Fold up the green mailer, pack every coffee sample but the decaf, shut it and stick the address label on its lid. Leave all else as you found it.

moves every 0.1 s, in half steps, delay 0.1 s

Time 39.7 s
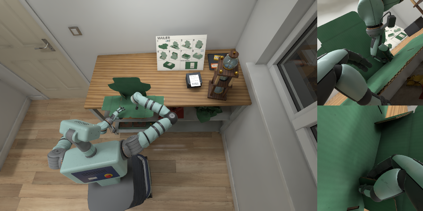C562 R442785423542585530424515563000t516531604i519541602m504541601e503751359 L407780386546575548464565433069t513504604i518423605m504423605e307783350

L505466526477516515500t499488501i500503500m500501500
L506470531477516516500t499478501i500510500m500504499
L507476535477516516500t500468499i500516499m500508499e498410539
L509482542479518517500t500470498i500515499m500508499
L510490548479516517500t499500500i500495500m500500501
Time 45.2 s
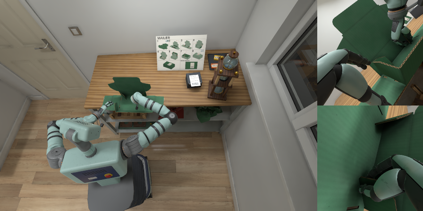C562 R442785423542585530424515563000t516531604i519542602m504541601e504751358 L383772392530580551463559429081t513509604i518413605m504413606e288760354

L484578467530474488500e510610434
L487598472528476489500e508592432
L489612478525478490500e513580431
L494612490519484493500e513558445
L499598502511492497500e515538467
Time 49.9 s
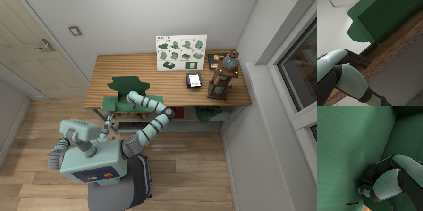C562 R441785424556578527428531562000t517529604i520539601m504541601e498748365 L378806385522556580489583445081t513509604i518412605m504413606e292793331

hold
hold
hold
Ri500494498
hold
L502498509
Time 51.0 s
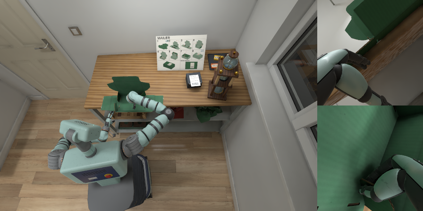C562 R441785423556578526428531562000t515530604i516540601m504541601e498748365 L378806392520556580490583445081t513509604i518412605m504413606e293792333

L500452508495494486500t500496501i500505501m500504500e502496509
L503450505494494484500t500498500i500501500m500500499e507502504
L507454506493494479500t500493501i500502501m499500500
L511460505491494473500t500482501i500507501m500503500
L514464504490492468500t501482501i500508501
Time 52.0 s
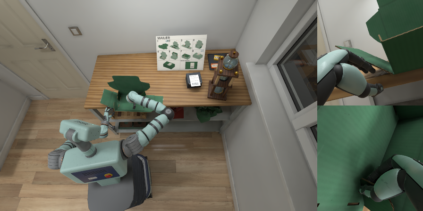C562 R440785423556578527428531562000t515531604i516541602m504541601e498748365 L383788396536556575533567434029t514474604i517439607m503426606e305799332

L518480501490494468500i502477497
L518480501490494468500i502483497m500496500e542516491
L517476498492490475500i502489498e547514494
L516464494493486488500e561512496
L515458492494488500500i501499500e566506501
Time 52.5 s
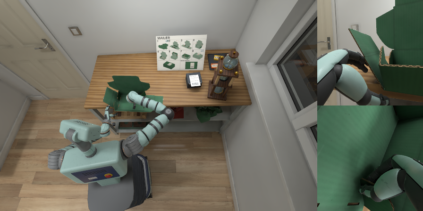C562 R440785423556578527428531562000t515531604i516541602m504541601e498748365 L388782396546551573555548432067t513498604i518416603m503422605e317805328

L514458494494490507500i501502501e558498508
L515464500496496515500i501504501
L514470510497506526500i501505501
L516476517497514532500i502505501
L518476519498518537500i503504501
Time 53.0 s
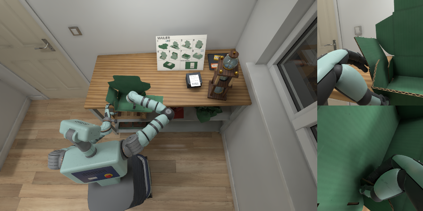C562 R440785423556578527428531562000t514531604i516541602m504541601e498748365 L391773395537559572555549432067t513499604i516418604m503422605e331804331

L520480518500520539500i503504502e488466551
L524484517504522538500i505504502
L529490516508526539500i508506502
L533496515508528539500i510508502
L533498515506530539500i510508502
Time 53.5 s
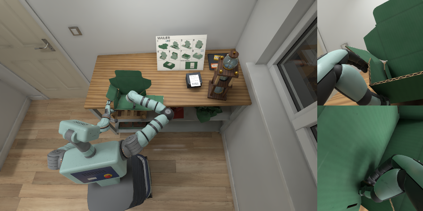C562 R441784424557578527428531562000t513528605i516538600m504541601e498748365 L392768398527567569526564428067t513499604i511419604m502422605e326796342

L534498513502532538500i511507502e467450545
R505502504500500500500 L501502502498492493500
Lt502498501i510506501
R504506501 Lt502498501
Rt501525488i501493496 Li504500500
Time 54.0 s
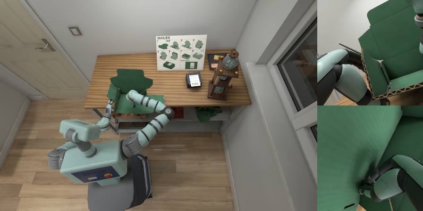C562 R441783425557577527428531562000t514530604i516540602m504541601e498747366 L394768400526567570517568429063t512500604i519426606m503422605e324794344

hold
L503502497499502498500i504498500
R497512495 L500508494499502487500
R497514495 L497516489498500477500i503496499
R497516495 L497520487498498470500i502495499
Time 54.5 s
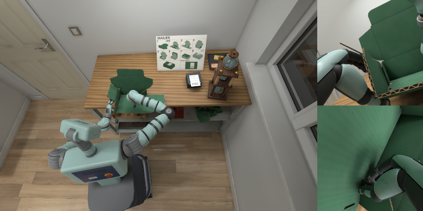C562 R442783425557577528428530562000t515530604i516540601m504541601e498747365 L394768399528566570520567429062t512499605i521428606m503422605e324795343

R497516495t502526487i500493497 L497522487499498466500t501499500i501494499e483522472
R497516495 L495522486499500465500i501495499
R497518497 L494524486499500465500i500496499
R497518497 L495524486500500463500t504498500i499497500
R497520495 L495524486500500463500e480518466
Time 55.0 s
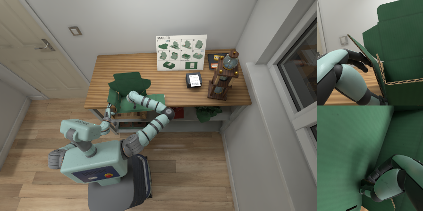C562 R441785424557577528428531562000t514531604i515541601m504540601e498748365 L393774395546555570541557428065t510500604i522422605m503422605e320802334

R497522497 L495526488499500465500t506500500i498499500
R497526497 L496524491499502466500t507500500i498500500
R499526498 L498522491500502471500t508501500i497500500
R499528498 L500518494498502479500t508502500i497501500
R499500502500500500500 L499500502500500500500t507505500i498502500
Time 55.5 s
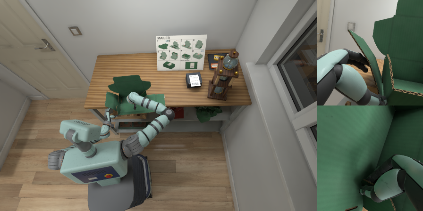C562 R441785424557577530428529562000t513530604i515541601m504539600e498749365 L393780392561538570556542428062t511495604i519419605m503422605e316807324

Lt506506500i499503500
Rt502525488 Lt505505500
Li500502500
Rt503523489i502491496 Lt503503500
Lt502502500
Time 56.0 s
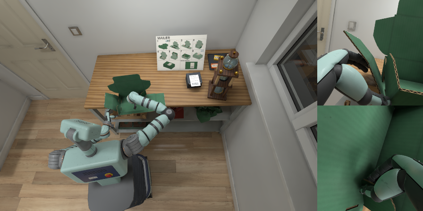C562 R441785425556577530427529562000t513532604i515542602m504541601e499749364 L392780392561538570556541428065t515500604i517423605m503422605e316807324

R502504494498492499500 Lt502501500i501500500
R506504487498480499500 Lt501500501
R511504484498472499500 Li502499501
R511504482498468499500 Lt501498501
R508508486498476499500 Lt501498500
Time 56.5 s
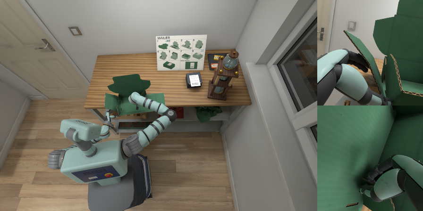C562 R443785423552577537420529553000t515532604i517542602m504541601e502748361 L392780392561538569556541428066t514502605i517424605m503422605e316807324

R504512493498488499500 Lt499491501i500506500m500503500
R500514494 Lt499481500i499513499m500507499
R499518496 Lt500472499i499518499m500510499
Li500516498
R502518494t501525488 Lt500512499i501488500m500494501
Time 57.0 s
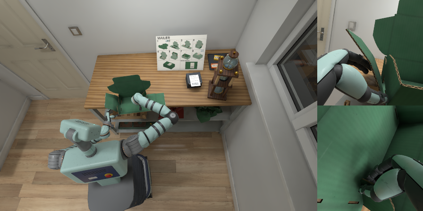C562 R443785423548577543415529543000t515531604i517541601m504541601e505748357 L392780392561538569556541428044t513487606i517433605m503428605e316807324

Lt499520499i501481500
Lt499523497i501478499
Lt500513498i501486498
Lt501509498
Lt501499500i501497499
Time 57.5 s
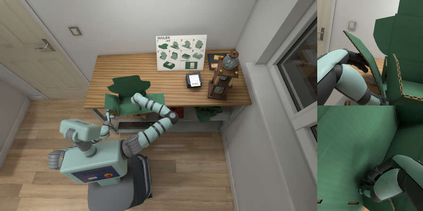C562 R443785422548576543415529543000t515530604i517540601m504541601e505748357 L392780392561538570556541428069t512502604i518417605m503423606e316807324

Lt500496501i500501500
Li500503500
L501496498498502499500t500503500i500497500m500494499
L502496494492506498500t501505500
L501498490487508494500
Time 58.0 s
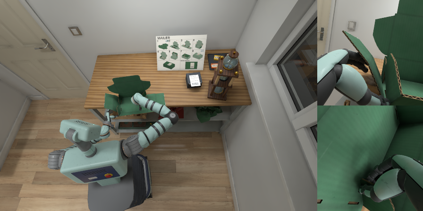C562 R443785422548576543415529543000t515530604i517540601m504541601e505748358 L392780392562538569556541428070t512501604i518415604m503421606e316807324

L501496488487508494500t501502500i500500501m500498500
L506492487485504494500i500502501e513502497
L512488485479492492500i500504501e553512488
L516484486479486492500i500505501e576514481
L513486491486490498500
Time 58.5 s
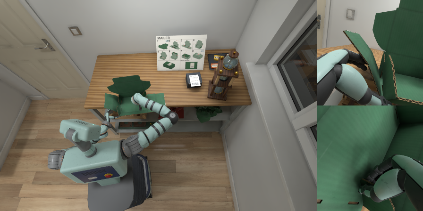C562 R443785422548576543415529543000t515530604i517540601m504541601e505748357 L394779388566543561556526421078t513505604i518413605m503416605e321809322

L507486504488494507500i501503501
L507480519483494516500i501503501e560488523
L510474524483496524500i501503501e556474544
L511474520491500533500e531466560
L510476515500502537500t501499501e509460567
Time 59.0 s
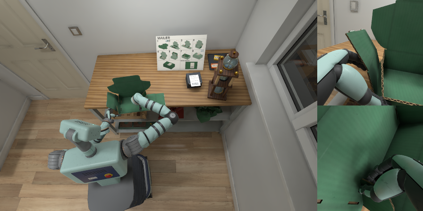C562 R443785422548576543415529543000t515530604i517540601m504541601e505748357 L396775390557558558559520422077t512506604i518417606m503416605e337807325

L511478513504502538500t501498501i501500500e497458565
L511480513506502539500i501499500e495454563
L509482513506502539500t502497501e498458553
L508486510506502533500i501498499e500468539
L505492505t503496501e499482520
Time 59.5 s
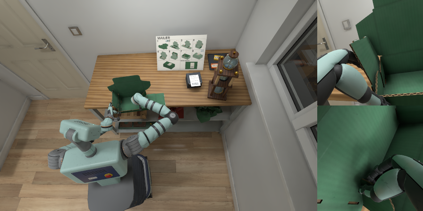C562 R443785422548576543415529543000t515530604i517540601m504541601e505748357 L398770394533574559547542422077t511507604i518418606m503416605e338796341

Li501498499
L500498500500500500500t503495501
Li501498500
Lt503495501
L503496503502504507500
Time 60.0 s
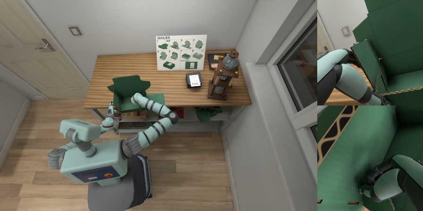C562 R443785422548576543415529543000t515530604i517540601m504541601e505748357 L398769395527575560543546423077t512506604i518417605m503416605e338793344

L511494505509512521500
L516492509510520532500
L518492509509524536500e469456544
L518494509507526535500
L519496507502526532500t502495501
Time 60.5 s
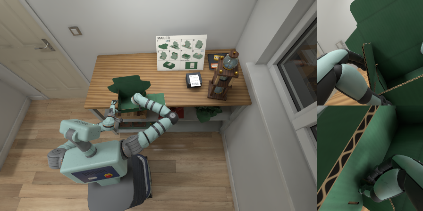C562 R443785422548576543415529543000t515530604i517540601m504541601e505748357 L401768396519576562522558422077t513506604i517416605m503416605e334787350

L519500507496528528500t502494501
L519504507489532524500
L517506507482532520500t502493501i502501500e471456529
L514508508477534516500e470456525
L512512509474534514500t501493501i503502500e470464519
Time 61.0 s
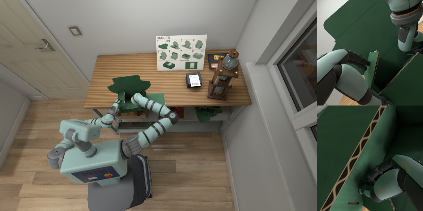C562 R443785422548576543415529543000t515530604i517540601m504541601e505748357 L405768397514584553485554417078t513506604i517415605m503416605e328776359

L512514509470534511500e473468515
L509512506474528505500e478476511
L503506503485514500500i501502501
Lt499495502i499501501
Li498500500
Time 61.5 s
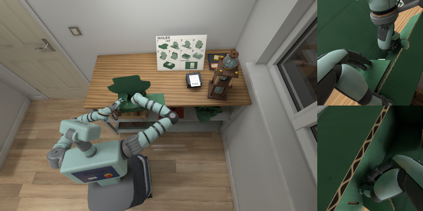C562 R443785422548576543415529543000t515530604i517540601m504541601e505748357 L407771398517594530461534415076t515504604i520417605m503416605e323769362

Lt498495502m501501501
Lt497495501
L501506502493502504500
L501512504483502508500t497496500
L500516508476500510500t497497500m501502500
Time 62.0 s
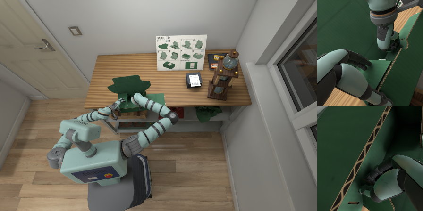C562 R443785422548576543415529543000t515530604i517540601m504541601e505748357 L407771398516595527460532414075t514503605i518417605m503416605e323768362

L500516508474500512500t496498499
L498514501483506516500
L494510492496514524500
L492506490502520521500t496499500
L491502494503522513500t497500500
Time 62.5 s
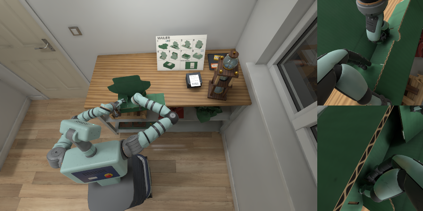C562 R443785422548576543415529543000t515530604i517540601m504541601e505748357 L406775398502599513452512413074t513502605i518417605m504414605e326764365

L490502497502522507500t498501500
L491502502503524505500m500505501
L491502504504528501500t499501500m499505501
L492502506507532496500t499499500i500501500m499504500
L493504511510532492500t501499500i500504500m499506500
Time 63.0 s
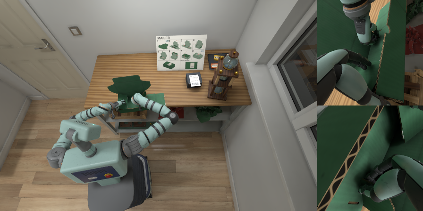C562 R443785422548576543415529543000t515530604i517540601m504541601e505748357 L404775397498599517433511427076t511504604i518417605m504415605e322764364

L494506513511530491500i500502500m500501500
L494506513511530491500t502493501i500505501m500502500
L496506515513530491500
L495508517515532492500t501492501i500505501m500503500
L495510517517534492500
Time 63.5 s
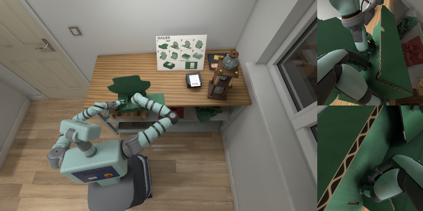C562 R443785422548576543415529543000t515530604i517540601m504541601e505748357 L403776401512596527416524452067t512499605i518421606m503418605e314770360

L497508520519536493500i499504500
L497508520519534493500t500498500m500501500
L495510517516528496500t500498500i499504500m500502500
L496508515510518501500t500498500
L496506514506510508500i500504500m500502500
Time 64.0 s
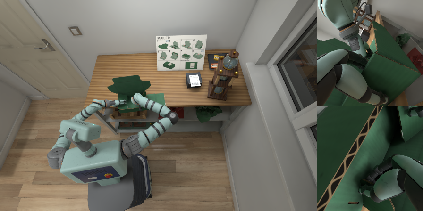C562 R443785422548576543415529543000t515530604i517540601m504541601e505748357 L403779406527589535407534485060t513494605i518423606m503421605e309773357

L497504512505504514500t500498499i500504500
L497506512502500515500i500504500m500501500
L497504512502498515500t500498499i500505500m500502500
L495504511503498513500t500496500i500507500m500504500
L495504511502498515500t500496500m500505500
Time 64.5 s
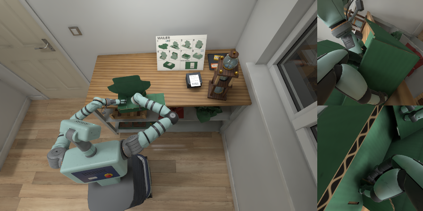C562 R443785422548576543415529543000t515530604i517540601m504541601e505748357 L402780409519591538404525490055t513491605i518425605m503423605e310769360

L497504512501498521500t500496500i499507500m500504500
L501506513498500529500t500496500i499507500m500504500
L503508511497500534500t500496500i499507500m500504500
L503506511496500536500t500496500i500507500m500504500
L500504508496500528500t500496500i500506500m500504500
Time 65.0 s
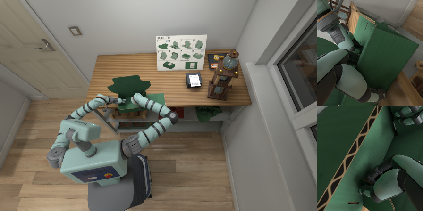C562 R443785422548576543415529543000t515530604i517540601m504541601e505748357 L401782412498593538401502490043t513486605i518431605m504429605e315760365

L497500503t500495499i500506499m500504500
L494500500t500495499i500506499m500504500
L492500500i500507499m500504500
L492500500499500496500t500497500
L494498498501500490500t500497500i500506500m500503500
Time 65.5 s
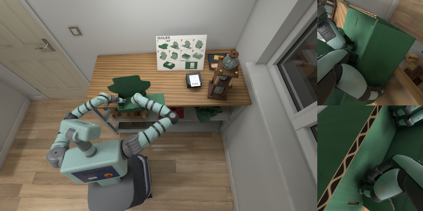C562 R443785422548576543415529543000t515530604i517540601m504541601e505748357 L399783413487592536401490490032t513480604i518436605m504435605e318756366

L494496498502500486500i500506500
L492496498502500484500t500497499i500508499m500502499
L492496500502500484500t500495499i499509498m500503499
L494496500502500484500t500495499i499510498m500504499
L496496501501500490500t500495499i499510498
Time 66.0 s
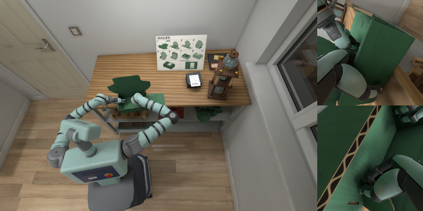C562 R443785422548577543415529543000t515530604i517540601m504541601e505748357 L398783413498593537401502490026t513476603i518437605m504438605e314760364

Lt500495499i500510499m500503500
R500498500500500500500 L500498500t500494498i500511498m500504499
Lt500492498i500512498m500504499
Lt501489497i499512497m500504499
Lt501487497
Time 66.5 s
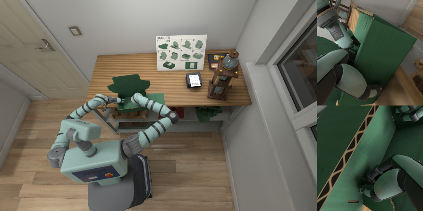C562 R443785423548577543415529544000t515532604i517542602m504541601e505748357 L399782413502593538401506490022t513476603i518441605m504441604e313762363

Lt501486496i499512497m500503500
Ri499490495 Lt501485495i500513497m500504499
R501510496t503535479i499483490m500496498 L497498495t502483494i500514496m500505499
R502520492498498499500t504536477i499481489 L494498492501500498500t502482494i499515496
R504522493t505537476i500480488m500494497 L494500492502500492500t502482494i499516496m500505499
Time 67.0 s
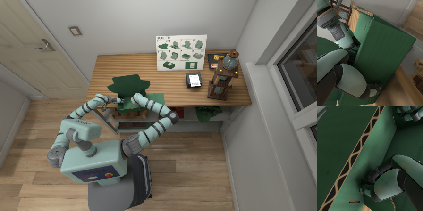C562 R443785422548576544414528543000t515532604i516542602m504540601e505748357 L398782413502592538401507490020t513474603i518441605m504442605e312762363

R504522493i500481490 L493498496501500488500t502482493i499517495m500506498
Rt504538475i500482490m501496498 L494498498501500490500t502482493i499518495m500507498
L498498501t502482493i499519494m500508498
Lt502482493i499519494m500508498
Lt502480492m500508498
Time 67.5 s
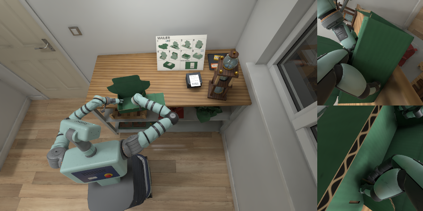C562 R443785422547576544414528543000t515532604i516541602m504539601e505748357 L397783412509592539401514490013t513470603i517445605m503445604e310765361

Lt502478491i500517494
Lt503477490i500517494m501507498
Lt503476489i500516494
Lt503476488i499515494m500507498
Lt503475487i498516493
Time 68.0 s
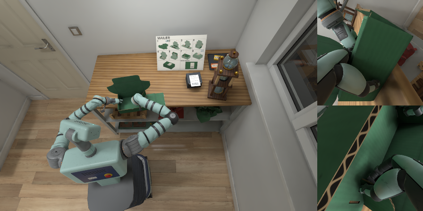C562 R443785422547576544414528543000t515531604i516540601m504539601e505748357 L397782412509592539401513490004t514467603i520452605m504450604e310765361

Lt503474486i497517492m500507497
L505500497509498505500t503473485
L505506497522496512500t503472484i497518491m501508496
L507510496531496517500
L507514496533496517500t504471483i497519491
L505514497524496513500
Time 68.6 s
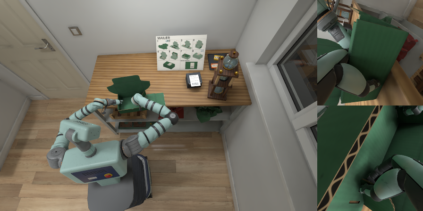C562 R443785422547576544414528543000t515532604i516541601m504539601e505748357 L397783412501586552401508489004t513467603i519452604m504450604e310766361

L504514499t504470482i497521489m500509496
Lt504469481m500509495
Lt504471484i497520490m500509496
L504516501t502486494i500509496m500504498
L504518501t501500500i502500500m500499500
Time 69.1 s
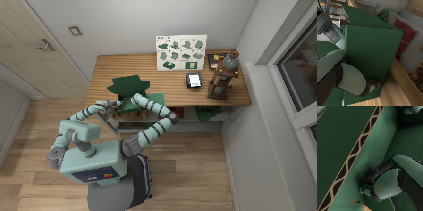C562 R443785422547576544414528543000t515531604i516541601m504539601e505748357 L397783412496582557401504487004t513467603i517452604m504451604e311766361

L502520501t501501500i502499500
L501522502t501501500i501498500m500498500
L501522502t501501500i501498500m500497500
L502524501t501503499i501496500m500496500
L499526502t500506500i500495500m500495500
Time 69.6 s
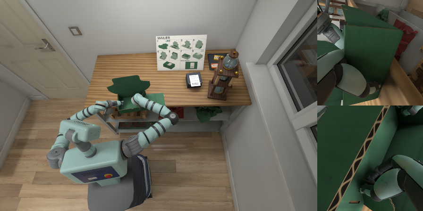C562 R443785422547576544414528543000t515532604i516541602m504539601e505748357 L397783412496582557401504487009t513471603i520450604m504449604e311767361

L499524502t500507501i499495501m499497501
Li498496501m499498501
Lt500503501
L497516503m500499500
L497504503
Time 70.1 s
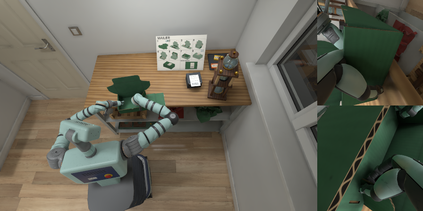C562 R443785422547576544414528543000t515532604i516541602m504539601e505748357 L398784411496583556401504487022t513478604i518444605m503444605e311767361

L499494504
L499486502
L500484500
hold
hold
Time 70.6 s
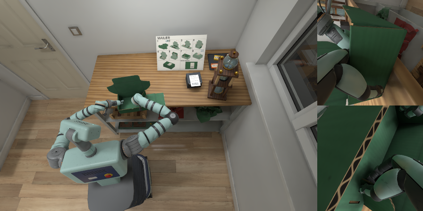C562 R443785422547576544414528543000t515531604i516540601m504539601e505748357 L397781412495580559401503488023t513479604i518444605m504443605e311766362

hold
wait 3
L502502499
hold
hold
L507454496483500502500t500501500i500498500m500499500
